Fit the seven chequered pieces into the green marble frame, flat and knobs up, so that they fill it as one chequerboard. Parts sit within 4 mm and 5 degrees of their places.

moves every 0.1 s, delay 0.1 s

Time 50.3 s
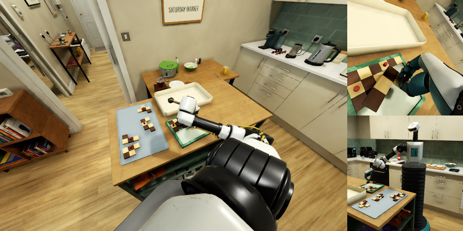C547 R527641377498600501553500585004t515536624i524555625m506555625r490542556l478541551e579602306 E456547

R532505518500529499500
R529511515500526499500
R522519511501519499500
R514523507501512500500
R506521503500506500500
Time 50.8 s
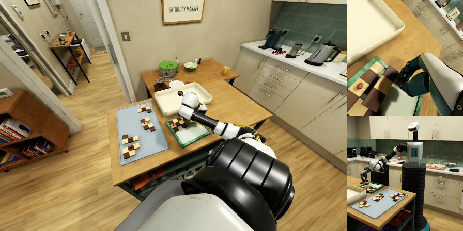C547 R540648384499600502581500558004t515536624i524555625m506555625r490542556l478541551e573607306 E456547

R502515500
R499508499
hold
Ri498494498r500501500
hold
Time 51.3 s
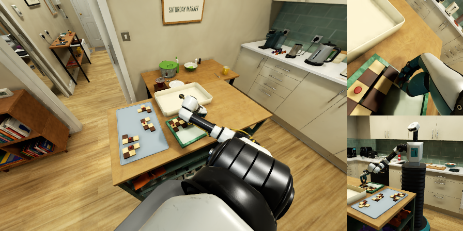C547 R541653384499600502582500557004t515536624i524555625m506555625r490543556l478541551e570610305 E456547

hold
R499500499501500499500
R499501499
R499503499
R499504500
R499506500
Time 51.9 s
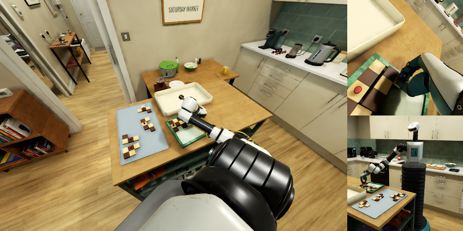C547 R541654384500600503582498557005t515536624i524555625m506555625r490543556l478541551e569612304 E456547

R499506500
hold
hold
hold
R500500501
R500502502
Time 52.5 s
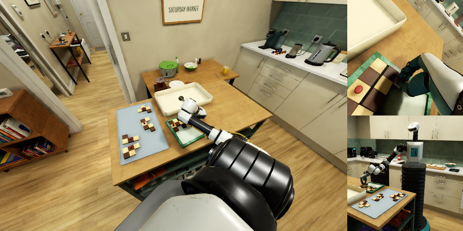C547 R541656384500600503582498557005t515536624i524555625m506555625r490543556l478541551e568613303 E456547

R499502503
R498500504500499500500t500507498i499495498m500497499
Rt500502500i500499500m500499500
R499498501t500499500i500501500m500501500
Rt500497500i500504500m500504500
